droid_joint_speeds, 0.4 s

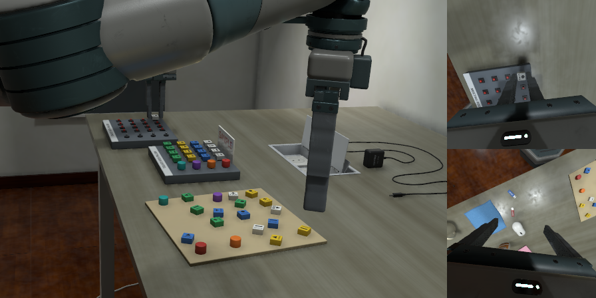R joints 104 44 -87 81 -82 103 -126, 673 -340 283, 0 0 -100, 29 96 0, 128. L joints 100 83 -117 55 101 -76 -106, 425 854 48, 0 0 -100, 97 24 0, 28. Torso joints 617. Base. Camera 491 -1001 534, 9 95 -31, 100 -7 5

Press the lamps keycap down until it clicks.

[0.00, 0.00, 0.00, 0.00, 0.00, 0.00, 0.00, 0.00, 0.04, 0.01, 0.04, 0.00, -0.04, -0.07, 0.00, 0.78, 0.000, 0.000, 0.000, 0.000]
